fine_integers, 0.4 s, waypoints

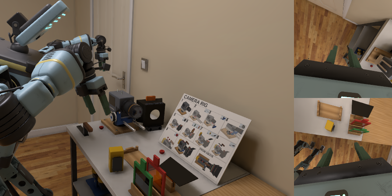R 386 -327 1170, 34 -1 -94, 62 -75 23, 70. L 467 641 1137, 8 2 -100, 46 -89 1, 35. Base. Camera 333 -1149 1474, 25 92 -29, 97 -24 6
38601,-32695,117045,27886,10427,4819,6966,46718,64113,113707,-30447,-7395,-1275,3517,0,0,0

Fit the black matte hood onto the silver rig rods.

38650,-32841,116986,27900,10427,4823,6965,46833,63997,113784,-30433,-7392,-1276,3517,1478,-2902,-378
